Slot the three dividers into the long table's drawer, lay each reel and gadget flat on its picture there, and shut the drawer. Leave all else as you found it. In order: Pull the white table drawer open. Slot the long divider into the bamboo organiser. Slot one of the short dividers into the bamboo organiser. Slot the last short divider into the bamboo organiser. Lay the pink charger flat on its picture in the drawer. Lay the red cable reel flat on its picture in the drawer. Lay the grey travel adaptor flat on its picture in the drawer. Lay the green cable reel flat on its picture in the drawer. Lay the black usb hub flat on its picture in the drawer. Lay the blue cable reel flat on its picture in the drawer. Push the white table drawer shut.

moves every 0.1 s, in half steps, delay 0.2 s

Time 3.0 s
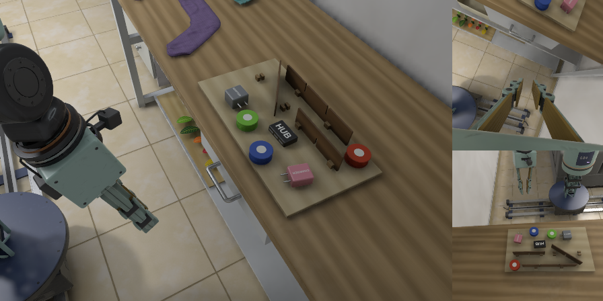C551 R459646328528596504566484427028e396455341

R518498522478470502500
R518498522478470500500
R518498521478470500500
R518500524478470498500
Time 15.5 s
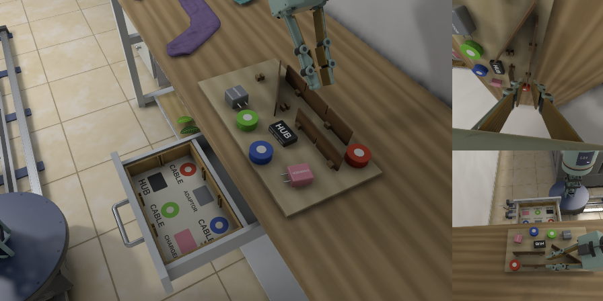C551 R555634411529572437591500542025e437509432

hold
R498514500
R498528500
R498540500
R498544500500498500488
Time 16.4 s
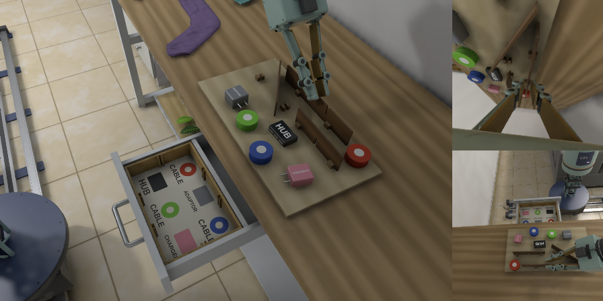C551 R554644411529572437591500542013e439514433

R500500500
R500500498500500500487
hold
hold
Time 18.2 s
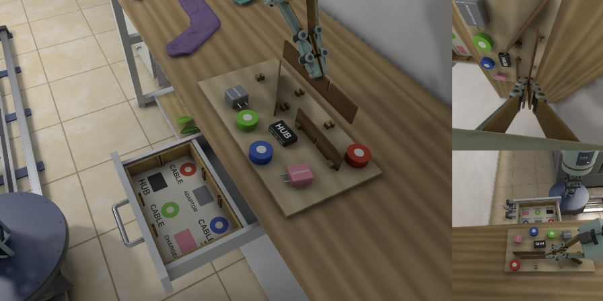C551 R549622407532572438590498544003e431498430

R409498442498502504500
R407518442
R407530442
R411538442
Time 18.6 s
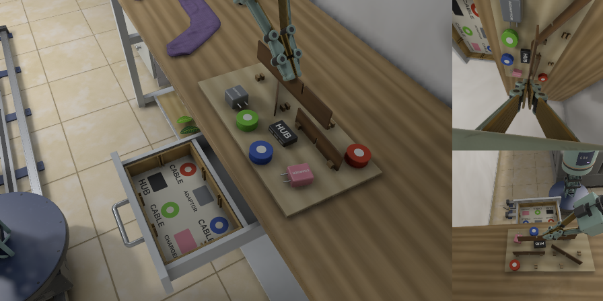C551 R530618396533571438589498545003e421479423

R413544443500502504500
R413550445
R415554447
R417558447
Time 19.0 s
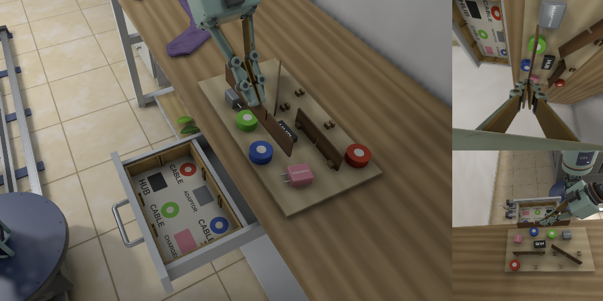C551 R512626384533571438589498545003e416472418

R419560449500502504500
R419562449
R421564451
R421566451
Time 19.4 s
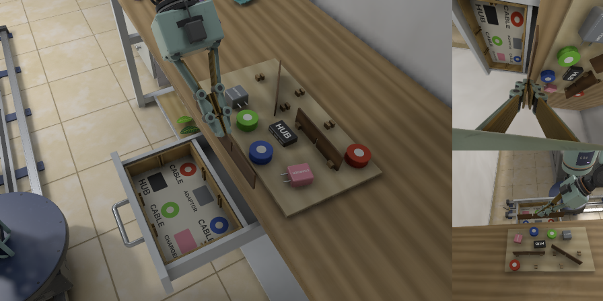C551 R494638373533572438589498546003e416471414

R424566453
R430566456
R440564461
R460554475
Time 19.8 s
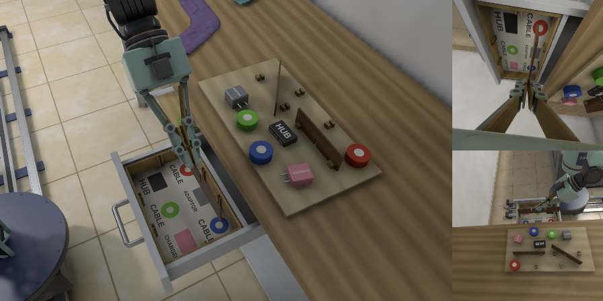C551 R478652363533572438589499546003e421476410

R479540488
R492522497
hold
hold
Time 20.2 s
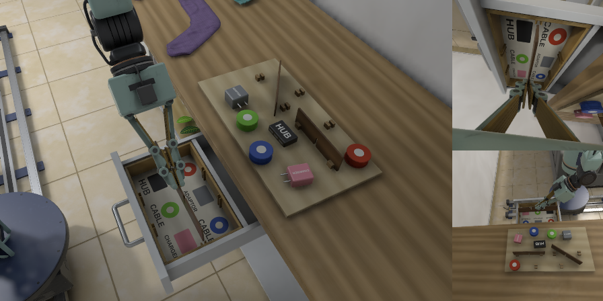C551 R471662358532572438589499545003e428484408

R500500500
hold
R502508502
R502514504
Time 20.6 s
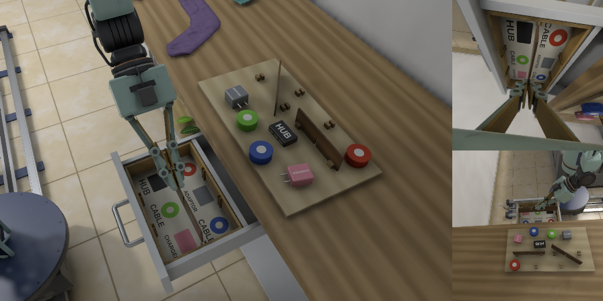C551 R471663358531572438589500545003e429485408

R502518504
R500518502
R500526500
R500534500
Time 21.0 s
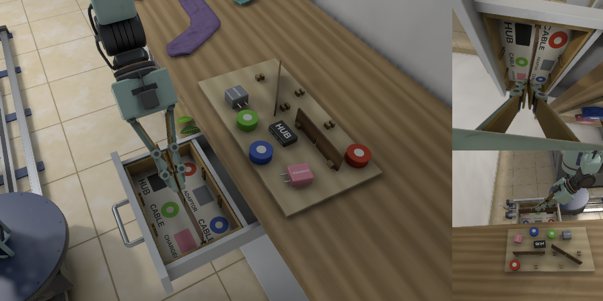C551 R471665359531572438589500545003e430487409

R500536500
R500536500
R500534500
R500528500
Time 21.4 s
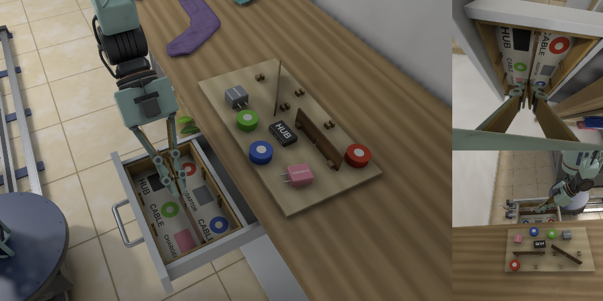C551 R471672359531572438589500545003e434493410

R500516500
hold
hold
R500506498502500502520
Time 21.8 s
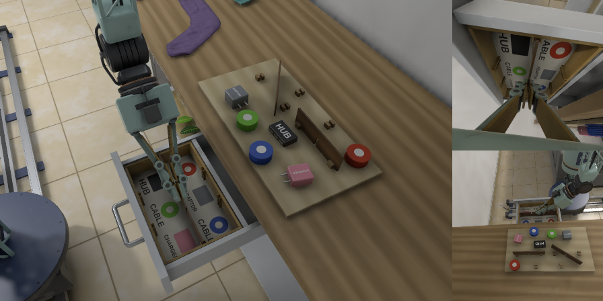C551 R471675359532571438589500545003e436497410

R500504498
R500502500
hold
hold
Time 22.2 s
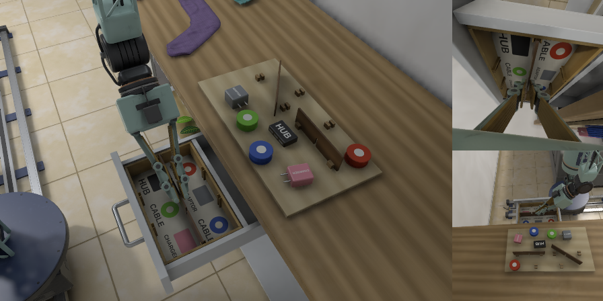C551 R471676359531572438589500545017e436497410

hold
hold
R500482498
R502460500
R510432503
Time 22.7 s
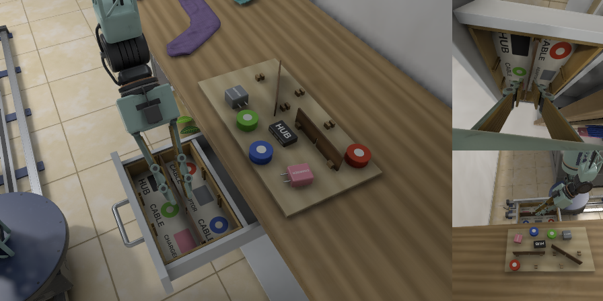C551 R471676359531572438589500545026e436497410

R525416510
R548416518500502502500
R569424526
R585436531502502502500
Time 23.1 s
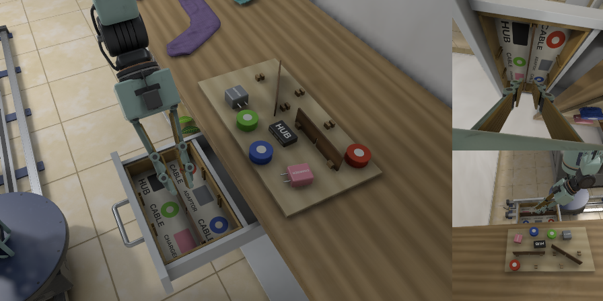C551 R473663360532572439589500545026e429485409

R591444534
R598452536
R598458538500500498500
R598462536502500498500
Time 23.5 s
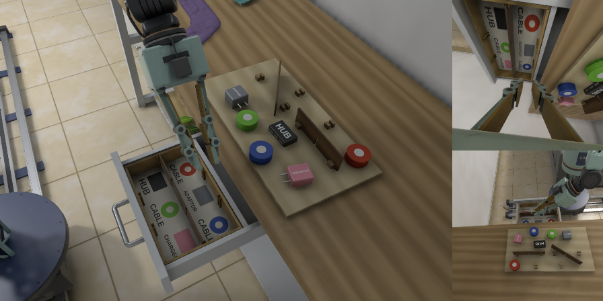C551 R490649366529574439590501544026e422477409

R602466537
R601470535
R602472537500498498500
R603476535502498498500
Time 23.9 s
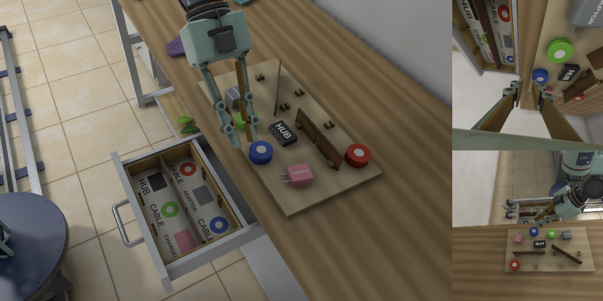C551 R510640374527575440591501542026e424479411

R603480535
R599484533
R591490532
R570500524
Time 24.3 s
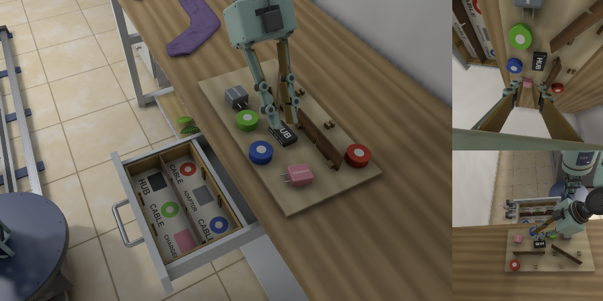C551 R532635382526576441591502542026e429487414

R548506516
R523506506
R506504499500498496500
R500502498
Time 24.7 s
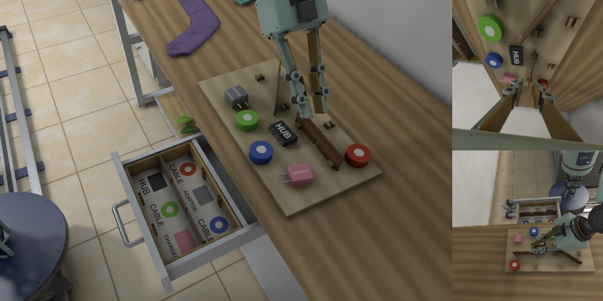C551 R547634387526576441591502542026e434497417

hold
R500502498
R500514498
R500528498
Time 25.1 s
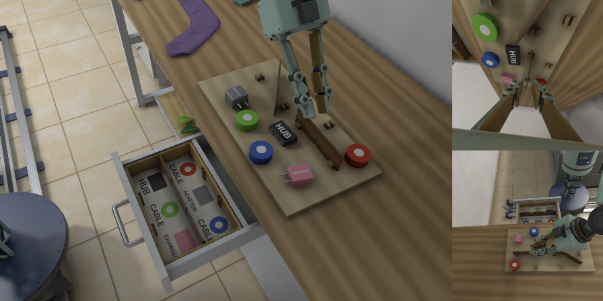C551 R548635388528576441591500543026e435497417

R500540500
R500542500500498498487
R500538502
R498532500
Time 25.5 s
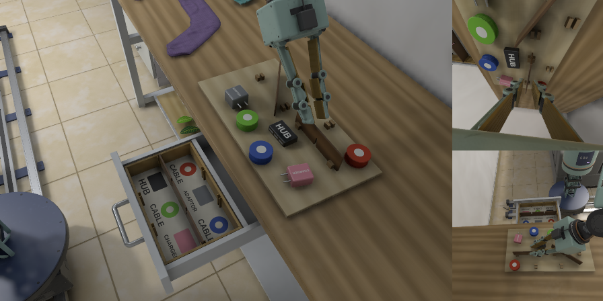C551 R548640387528576441590500543026e436500417

R500518500
hold
R500498500
R500498500500500500487
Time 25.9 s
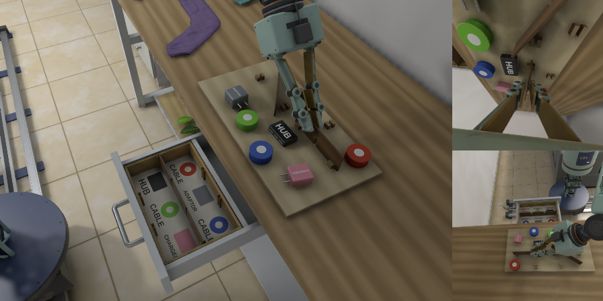C551 R548646387529575441590500543013e438504418

hold
hold
hold
hold
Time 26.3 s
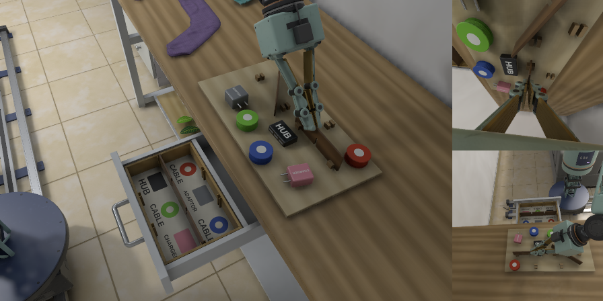C551 R548646387529575441590500543003e438504418

hold
R500484500
R496466498500498500500
R481456490500490500500
R466460479500478500500
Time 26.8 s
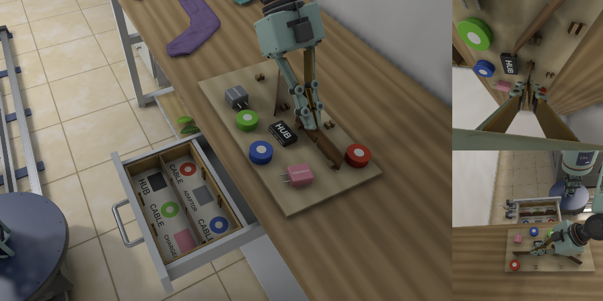C551 R548644387529575441590500544003e438503418

R449468468502470500500
R437474463502466502500
R434482462500464504500
R439488463500464504500
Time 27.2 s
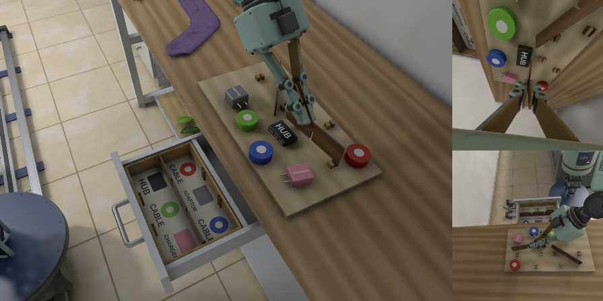C551 R540636383540574447581498559003e430488413

R445492467500468504500
R449496468500470504500
R453498472500472504500
R458498474500474502500
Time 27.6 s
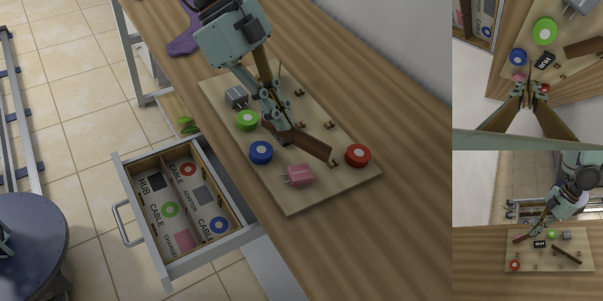C551 R527634376553574459563499578003e420473403

R460498477500474502500
R462500477500474502500
R462500477500476502500
R462502477500474502500
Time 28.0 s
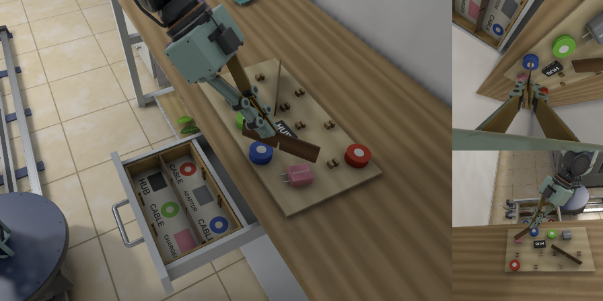C551 R518633371559575470546500589003e415466394

R462504475500474500500
R460502475502472500500
R458502478502472502500
R456504476502470502500
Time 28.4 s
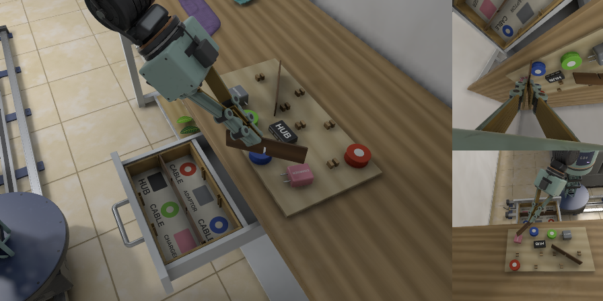C551 R510634366564574481528500596003e412462384

R456508474500468502500
R451508470500466500500
R449510468502464500500
R445514467502462500500
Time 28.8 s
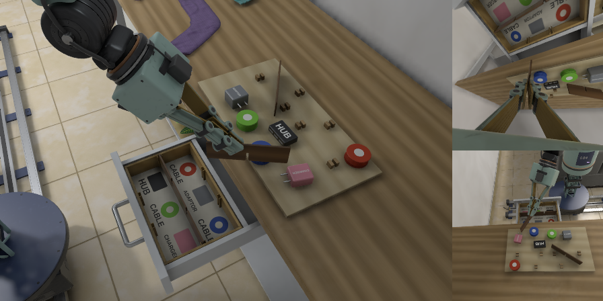C551 R500635360566575495507501600003e408459372

R443518467502462502500
R439524465502460502500
R439528463502460502500
R436540461502462500500
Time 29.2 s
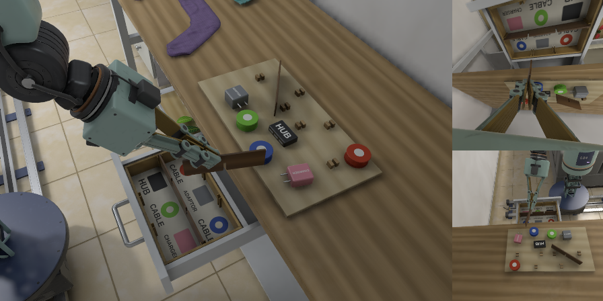C551 R488638354565575512481501598003e405460354

R436552461502468500500
R445566465502478500500
R458578474500488502500
R474576482
